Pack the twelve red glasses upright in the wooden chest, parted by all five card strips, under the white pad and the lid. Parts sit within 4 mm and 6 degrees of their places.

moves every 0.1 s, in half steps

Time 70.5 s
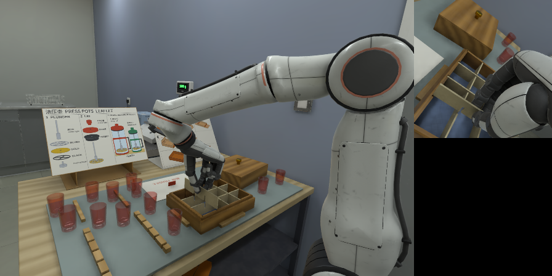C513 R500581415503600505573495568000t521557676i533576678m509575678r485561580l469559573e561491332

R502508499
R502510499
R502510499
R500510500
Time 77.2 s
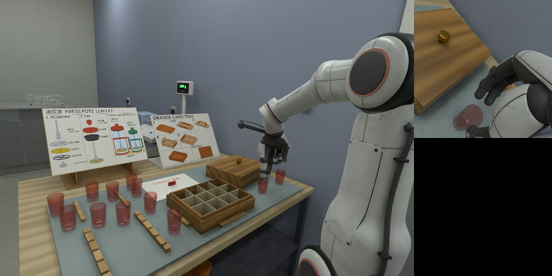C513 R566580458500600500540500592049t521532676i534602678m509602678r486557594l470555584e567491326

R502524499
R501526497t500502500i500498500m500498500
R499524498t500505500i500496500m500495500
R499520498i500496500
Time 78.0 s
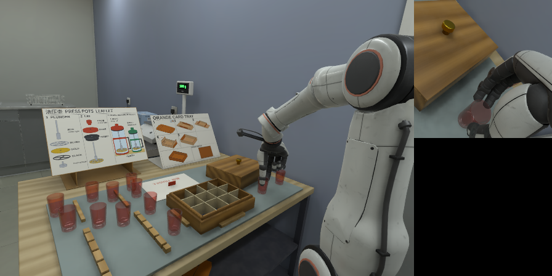C513 R566587458500600500540500592038t521536676i534595678m509595678r486557594l470555584e567491328

Rt500504499i499500500m500498499r500500499
R499486498t501509499i499498499m500495499r500500496l500501497
R499468498t501506499i500499499m500497499l501500496
R495444493i500497499m500497499r500500496l501501496
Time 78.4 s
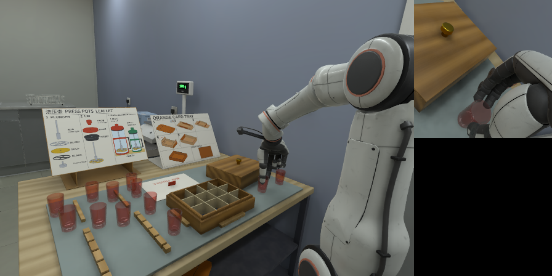C513 R566584458500600500540500592036t521537676i534595678m509594678r486557591l470556581e567491327

R488430488t500506499m500496499r500500496l501501496
R474430476500496500500t500508499r500501496
R462440462500492500500t500509498i499496499r500501496l500501497
R449456448500482500500t500510498i499495499m500495498r500501496l500501497
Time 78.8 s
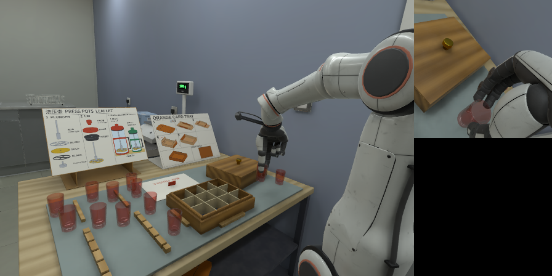C513 R560570453500600501538499593036t521537676i534594678m509594678r486558586l470557577e568491318

R438472437498472501500t501511498m500494498r500501496l500501497
R431488430498470501500r500501496l500501497
R429496426498474501500l500501497
R432500429498476501500r499502498
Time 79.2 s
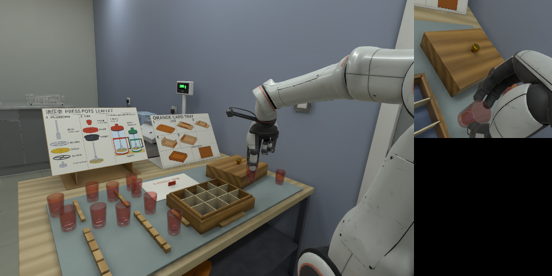C513 R546566438500600501519499598035t521537676i534594678m509594678r486559581l469559573e574494305

R439502439498478501500
R455504456497484503500
R474506474497492503500
R489504490
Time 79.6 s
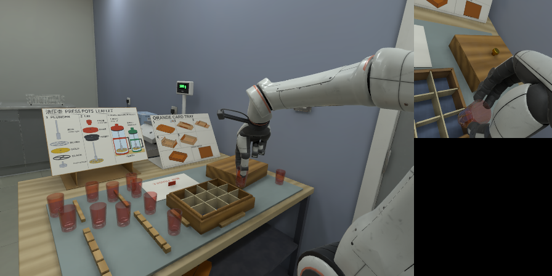C513 R536566428500600501507499600035t521537676i534594678m509594678r486560580l469559572e579497299

R498502496498498501500t500508498i500496499m500495498r500501499
Rt500507498
Ri499497500m500496499r500501499
R498502501t500507499
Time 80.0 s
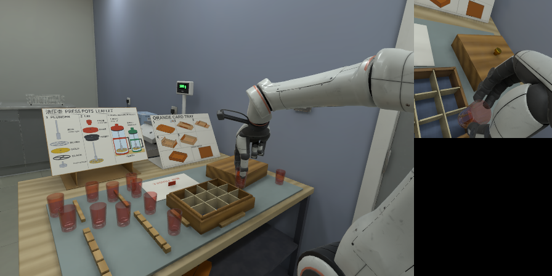C513 R536567427500600501506499600036t521537676i534594678m509594678r486561579l469559572e579497299

R498510501
R501522502499500498500
R501536502
R500548500
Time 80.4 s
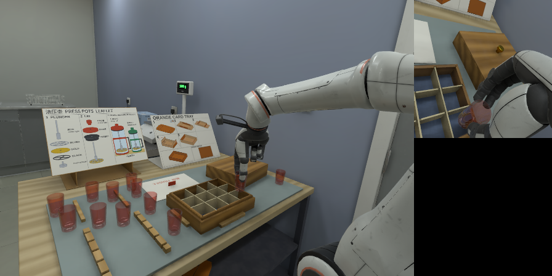C513 R536572428501600500506500600036t521537676i533594678m509594678r486561579l469559572e579496300

R500552500
R500550500t501508498i500496499m499495498
R500538500t501510498
R502524499t501511498i500495499m500494498
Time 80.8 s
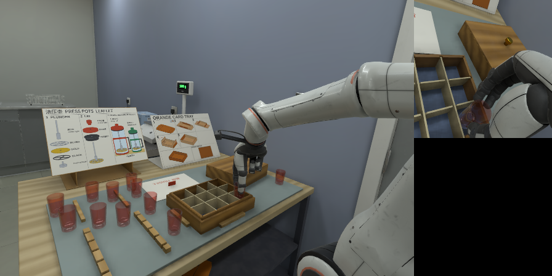C513 R536582428501600500506500600035t521537676i534594678m508594678r486561579l469559572e578495302

R502516499m500494498
R500512500t500506499i499497499m500496499
R500506500
hold
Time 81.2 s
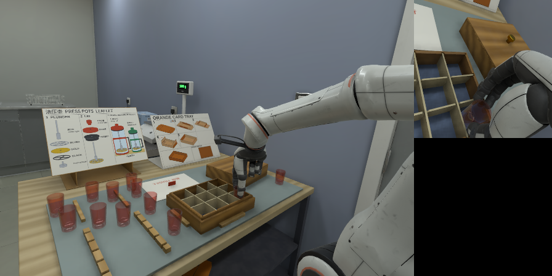C513 R536585428501600500506500600036t521537676i534594678m509594678r486561579l469559572e578495302

hold
Rt500504499i500498499m500498499
Rt500501500i501500500m500499500
R500498500t500499500i500501500m500501500
Rt500498500i500502500m500502500
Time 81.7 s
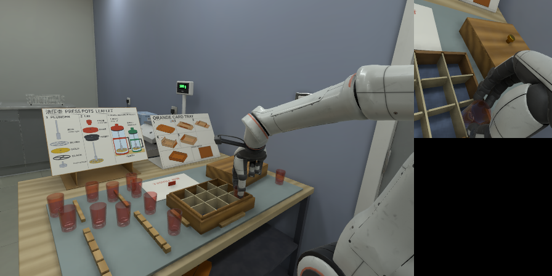C513 R536585428501600500507500600038t521535677i534595678m509595678r486561579l469559572e578495302

Rt500498500i499503500m500503500
Rt500497500i500503500m500503500
Rt500496500i500505500m500505500r500498505l501498505
Rl500498505
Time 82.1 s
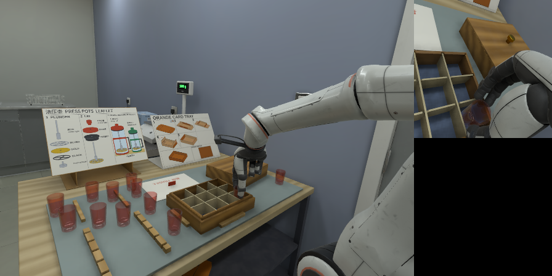C513 R536585428501600500506500600047t520532677i534600678m509600678r486559582l469558575e578495302

Rt501499500r500496506l501498508
R500498500r500498507
R500484500r500499506l500500504
R501466502r500501505l500500502
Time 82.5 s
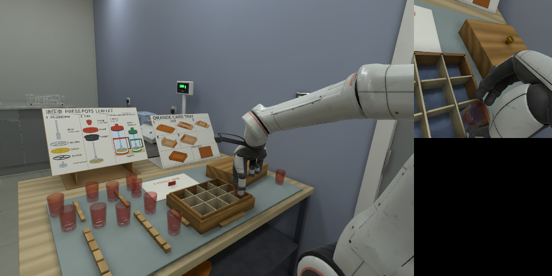C513 R536582428501600500506499600049t521531677i534602678m509601678r486557590l469557582e578495302

R504442505r500500503l500500502
R508426509r500500503
R522424521l501499502
R535434535498502501500
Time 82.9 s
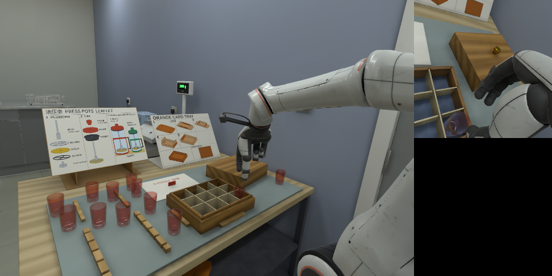C513 R539567431500600501507499600049t521531677i534602678m509601678r486557594l470556584e578496300

R550452550498512501500
R564472562500524500500
R571490569502526499500
R576498574501524497500
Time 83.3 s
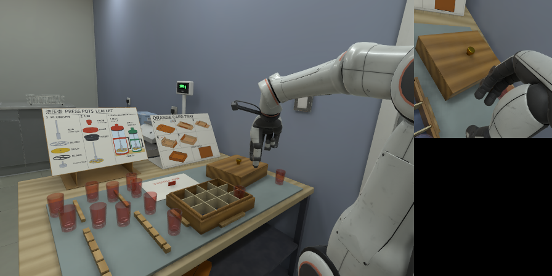C513 R553562445499600500522500598049t521531677i534602678m509601678r486557594l470555584e571493308

R579500577501522497500
R579502577502520499500
R578502575502520499500
R576500576503522497500
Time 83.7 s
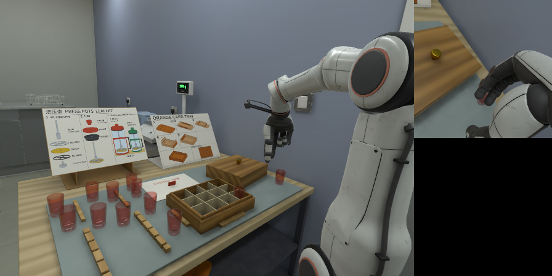C513 R570562462499600499537501593049t521531677i534602678m509601678r486557594l470555584e567491324

R576500576503522497500
R578504575504522498500
R574518570504524498500
R564536562503524497500
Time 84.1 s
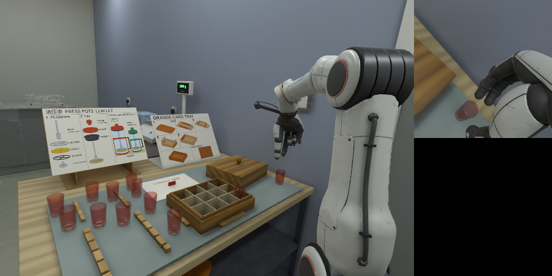C513 R586564477499600499552501585049t521531677i534602678m509601678r486557594l470555584e568492342

R547558547
R531574532
R514564513504502498500
R503544503
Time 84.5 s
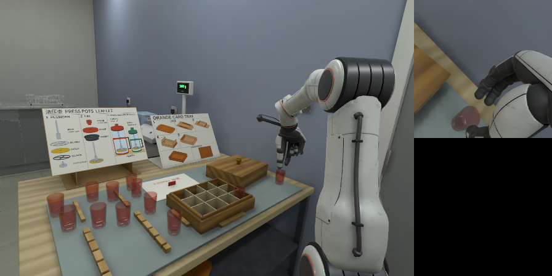C513 R592578484499600500556501583049t521531677i534602678m509602678r486557594l470555584e569494352

R499520498
hold
hold
R499498498500500500500
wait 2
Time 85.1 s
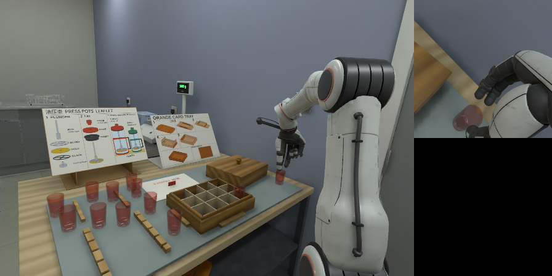C513 R592579484500600500556500583049t521531677i534602678m509602678r486557594l470555584e569494352

R499508498
R499518498
R499524498
R499526498t500503500i500498500m500497500
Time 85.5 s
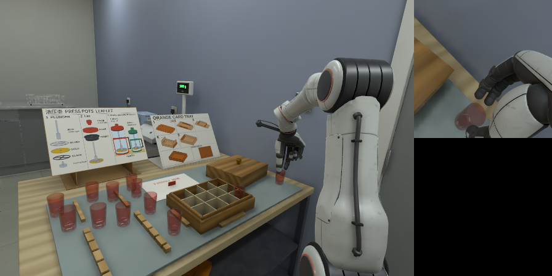C513 R592583484500600500556500583049t521531677i534602678m509602678r486557594l470555584e569494353

R499524498t500505500i500496500m500495500
R499518498t500505500i500496500m500495500
R499508498t500504500i500496500m500495500
R499502498t500504500i500496500m500495500
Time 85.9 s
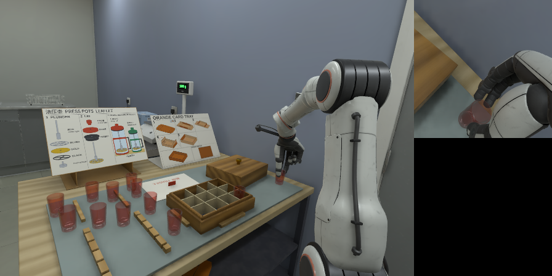C513 R592587484500600500556500583039t522536677i534597678m509596678r486557594l470555584e569495354

Rt500499500i500496500m500500499
Ri500495500m500501499
R499496498t500504499i499500500m500497499
R499484498t501511498i499499499m500494499r500501497l500500498
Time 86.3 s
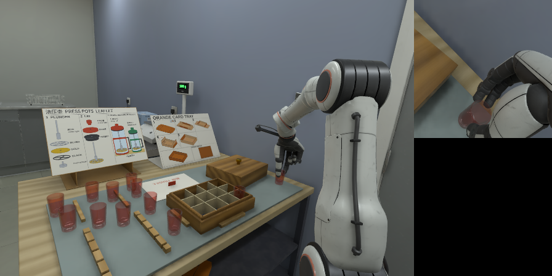C513 R592587484500600500556500583038t521535677i534594678m509595677r486557594l470555584e569495354

R499466498t501510498m500495499r500500496l501501496
R493442494t500509498i500497499m500495499r500500496
R484426487t500509498r500500496l501501496
R468428477500498500500t500509498i500496499m500494498r500500496l501501497
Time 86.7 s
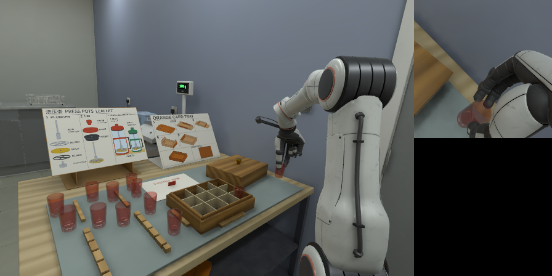C513 R591576483500600501556500583036t522538676i534595678m509595678r486557589l470557580e569494350

R453438466500494500500t500510498m500493498r500500496l500501497
R437460455500484500500t500511498i499495499r500501496l500501497
R424476446498476501500t501512497m500492497r500501496l500501497
R416488441498474501500r499501496l500501497
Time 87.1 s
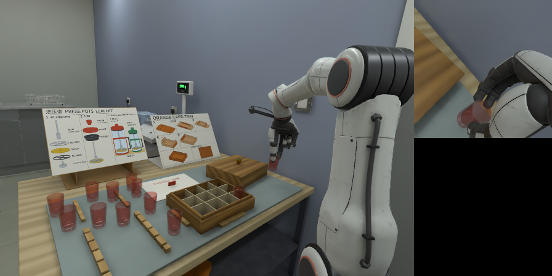C513 R578567473500600501547499588035t522538676i534594678m509595678r486558584l470558576e567491338

R413496440498478501500r499501497l500501497
R412500438498480501500r499501497
R410500438498478501500
R410500438499478503500r500502499
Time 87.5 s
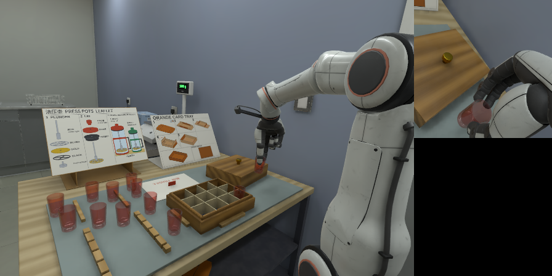C513 R558566460501600501532498595035t522538676i534594678m509595678r486559580l469559573e567491325

R410500438497480503500
R412500438496480502500
R413502440496480502500
R416500442499480503500
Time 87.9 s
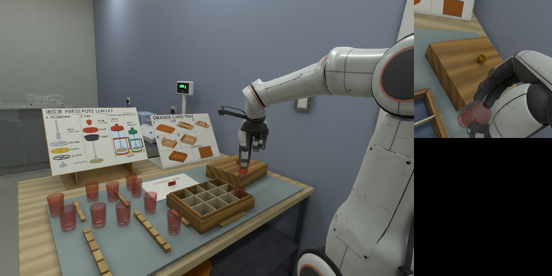C513 R539566447501600501517499599035t522538676i534594678m509595678r486560580l469559573e571492316

R425500447499482503500
R447504462497486503500
R469506479497492503500
R485506491
